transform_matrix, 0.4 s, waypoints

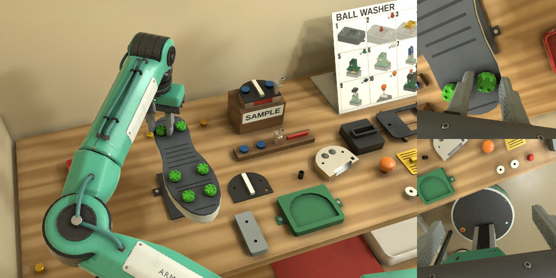R 486 -121 395, 0 0 -100, 0 -100 0, 110. L 599 445 210, 0 -1 -100, 35 94 0, 32. Base. Camera -136 428 934, 68 -9 -72, -13 -99 0
right matrix: 1.000 0.000 -0.002 0.486 0.000 -1.000 -0.001 -0.121 -0.002 0.001 -1.000 0.395; gripper: 0.110
left matrix: -0.935 0.354 0.002 0.599 0.354 0.935 -0.005 0.445 -0.003 -0.004 -1.000 0.210; gripper: 0.032
base: 0.000 0.000 0.000

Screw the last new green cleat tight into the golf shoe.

right matrix: 1.000 0.000 -0.001 0.486 0.000 -1.000 0.000 -0.121 -0.001 0.000 -1.000 0.395
left matrix: -0.889 -0.458 0.003 0.598 -0.458 0.889 -0.003 0.445 -0.001 -0.004 -1.000 0.208
